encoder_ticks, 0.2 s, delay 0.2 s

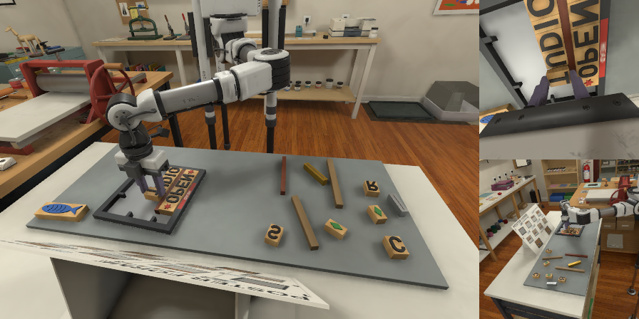R joints -34 90 95 94 90 85 -55, 769 -119 57, 0 -1 -100, 8 100 -1, 41. Torso joints 650. Base. Camera 1160 203 469, -79 -16 -59, -17 98 -4
1657,3075,3125,3117,3071,3016,1425,41,650,0,0,2048

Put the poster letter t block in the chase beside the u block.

1653,3065,3137,3122,3083,3004,1423,31,650,0,0,2048
